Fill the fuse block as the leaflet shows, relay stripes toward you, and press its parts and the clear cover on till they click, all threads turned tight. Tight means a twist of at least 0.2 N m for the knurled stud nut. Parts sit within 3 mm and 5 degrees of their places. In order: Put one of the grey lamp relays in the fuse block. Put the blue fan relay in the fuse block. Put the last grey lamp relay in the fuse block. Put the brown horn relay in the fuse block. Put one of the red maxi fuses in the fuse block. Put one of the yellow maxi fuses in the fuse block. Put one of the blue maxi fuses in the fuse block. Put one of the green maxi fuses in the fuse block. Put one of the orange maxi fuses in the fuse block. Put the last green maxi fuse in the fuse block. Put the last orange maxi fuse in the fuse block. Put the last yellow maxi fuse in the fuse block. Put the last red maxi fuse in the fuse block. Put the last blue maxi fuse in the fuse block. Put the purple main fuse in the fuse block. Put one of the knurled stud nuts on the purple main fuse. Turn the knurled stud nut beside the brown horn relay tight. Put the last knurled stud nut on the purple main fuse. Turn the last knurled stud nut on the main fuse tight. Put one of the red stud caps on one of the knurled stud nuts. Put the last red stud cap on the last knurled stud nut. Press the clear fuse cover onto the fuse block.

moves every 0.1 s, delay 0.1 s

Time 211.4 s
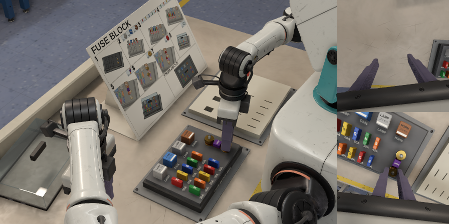C541 R535724478500600500535500594023e583666535 L460699404500600500533500594081e478635331

R499500501500556500500e500500500
R499500501501555500500
R499500501501553500500
R499500501500545500500
R499500501500535500500
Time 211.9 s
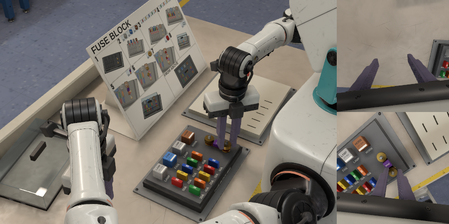C541 R535724478500600500598500517023e583667534 L460699404500600500533500594081e478635331

R500500501500520500500
hold
hold
R500500501500500500510
R500500501500500500508
hold
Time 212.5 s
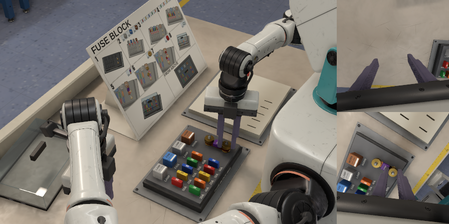C541 R535724478500600500599500484023e583668534 L460699404500600500533500594081e478635331

hold
hold
hold
R500500500500497500500
R500500500500486500500
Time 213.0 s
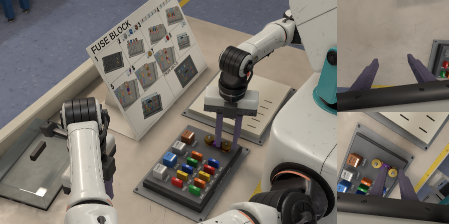C541 R534724478500600500599500484031e583668534 L460699404500600500533500594081e478635331

R500500500500473500500
R500500499500460500500
R500500499500450500500
R500500500500445500500
R500500500500445500500e500494501
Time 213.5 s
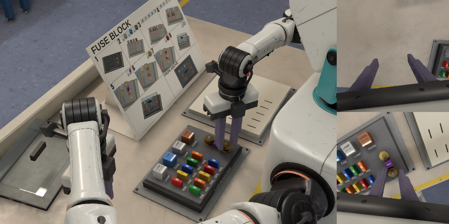C541 R534724478500600500586500550031e583667534 L460699404500600500533500594081e478635331

R500500500500445500500
R500499500500445500500
R500499500500445500500
R500500500500445500500
R500500500500445500500
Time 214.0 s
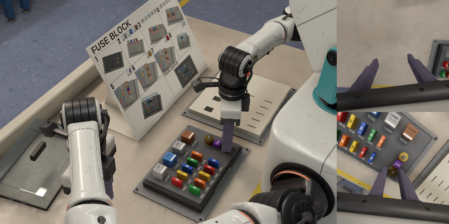C541 R535724478501600500500500600031e583665534 L460699404500600500533500594081e478635331

R500500500499445500500
R500500500499445500500
R500500500500445500500
R500500500500445500500
R500500500500445500500
